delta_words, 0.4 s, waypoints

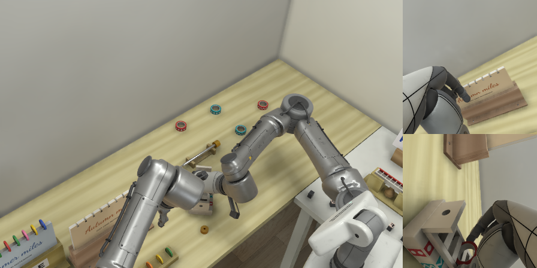R 87 1267 992, 2 76 65, -99 -5 9, 24, tips 14 21 134, 17 74 136, 7 48 68, -11 46 60. L -62 1049 721, 0 100 0, 83 0 -56, 43, tips 12 -10 134, 16 -92 135, 6 -47 80, -11 -44 72. Base. Camera 1321, 5 72 69, 100 -7 0

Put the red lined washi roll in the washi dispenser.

R right 0 open 2t500500500i500503500m500499500r500499501 L left 1 down 1 open 1t500499500i500499500m501501501r500500500 B500500500
